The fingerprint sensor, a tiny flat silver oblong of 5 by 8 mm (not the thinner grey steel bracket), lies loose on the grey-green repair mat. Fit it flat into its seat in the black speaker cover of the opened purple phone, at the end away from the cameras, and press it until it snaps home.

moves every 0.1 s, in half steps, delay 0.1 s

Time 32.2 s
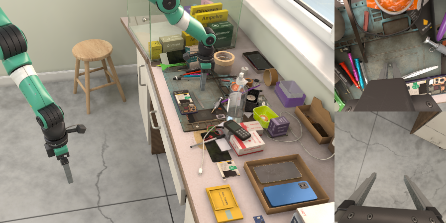C539 R421715434502600500548499412080e392605460 L547707550500600500508500400004e505602541

hold
hold
hold
hold
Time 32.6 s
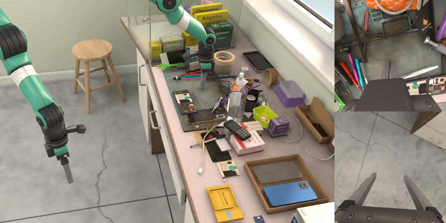C539 R421715434502600500548499412080e392605460 L547707550500600500508500400004e505602542

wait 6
R500496500 L500496500e501494502
R500492500 L500494500e498490501
Le498492501
hold
hold
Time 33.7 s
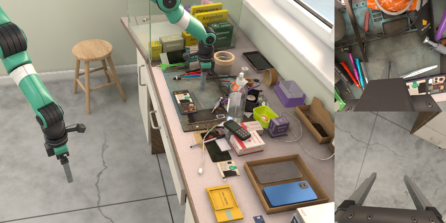C539 R421714434502600500548499412080e393604460 L547707550500600500508500400004e505601542

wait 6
R500498500 L500498500e500496500
R500494500e497496502 L500492500e500490500
R500488500e497492502 L500486500e500486500
R500488500e497492502 Le498488501
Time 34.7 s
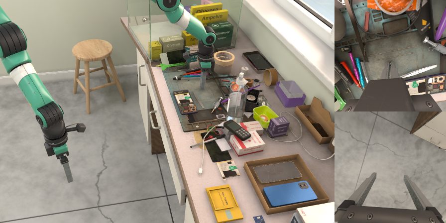C539 R421713434502600500548499412080e393603460 L547706550500600500508500400004e505600542

Re498494501
hold
hold
hold
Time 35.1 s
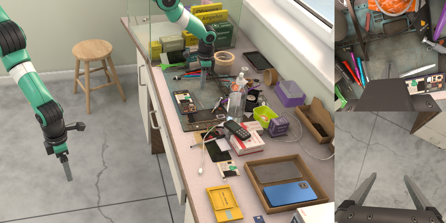C539 R421712434502600500548499412080e392602460 L547705550500600500508500400004e505600541

hold
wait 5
L496502501500504500508
L490506500498506501500
L486508501498510501500
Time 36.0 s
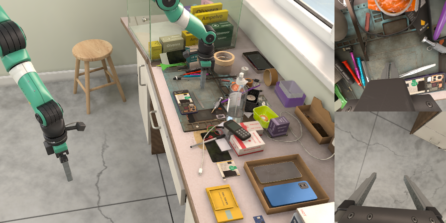C539 R421712434502600500548499412080e392602460 L546705550500600500506500400007e505600542

L483510501498510501500
hold
hold
L497500500500502500500
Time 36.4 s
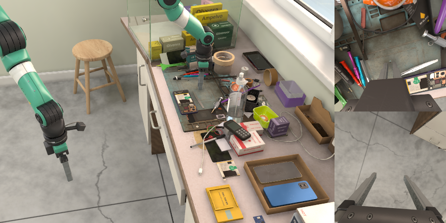C539 R421712434502600500548499412080e392602460 L544706550500600499502499400012e506599542

L500500500
hold
hold
hold
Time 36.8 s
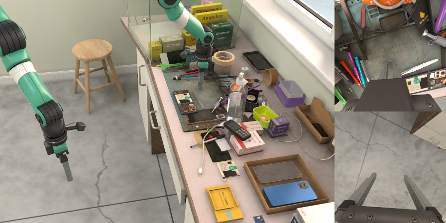C539 R421712434502600500548499412080e392602460 L544706550500600499501499400012e506599542

L500502500
L498504501
L497506500
L497506500
hold
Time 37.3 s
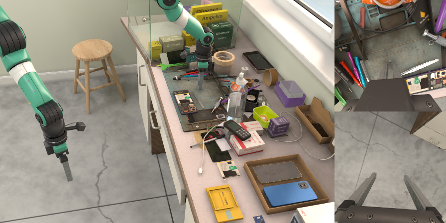C539 R421712434502600500548499412080e392602460 L544707550500600499501499400012e505600542

hold
hold
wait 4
L500502500
hold
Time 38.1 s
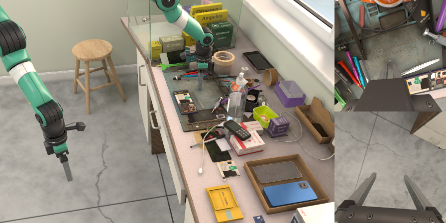C539 R421712434502600500548499412080e392602460 L544707550500600499501499400012e504601542

hold
hold
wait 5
L502502499500500500494
hold
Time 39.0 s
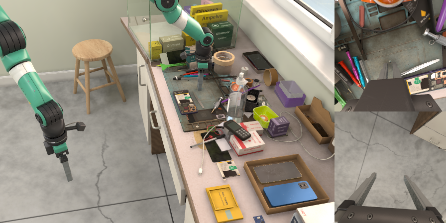C539 R421712434502600500548499412080e392602460 L544707550500600499501499400012e503602542

hold
hold
hold
hold
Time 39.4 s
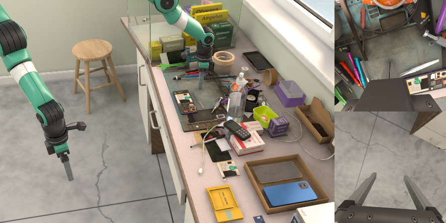C539 R421712434502600500548499412080e392602460 L544707550499600500501500400002e503603542

hold
hold
L497502500
hold
hold
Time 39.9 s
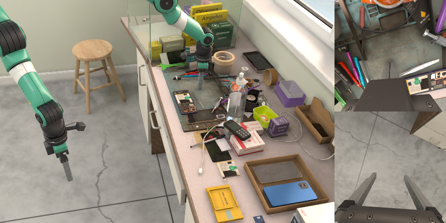C539 R421712434502600500548499412080e392602460 L544707550500600499501499400002e503602542

hold
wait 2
Le493508498
R498496501 L497498500e493504498
R498494501 L497496500e493502498
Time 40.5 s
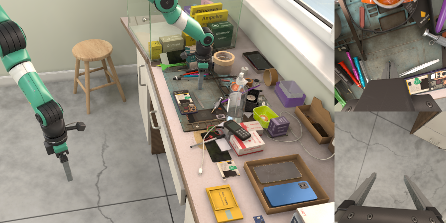C539 R421712434502600500548499412080e392602460 L544707550500600499501499400002e502603542

Le497498500
hold
R500500500
hold
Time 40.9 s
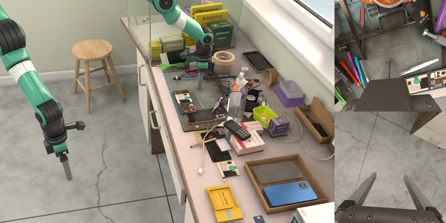C539 R421711434502600500548499412080e392602460 L544707550500600499501499400002e502602541

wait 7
L500500500500500500495
hold
hold
hold
hold
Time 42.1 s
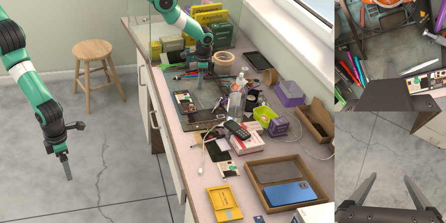C539 R421711434502600500548499412080e392602460 L544707550500600499501499400000e502602541

hold
L500500500500500500510
L500500500500500500507
hold
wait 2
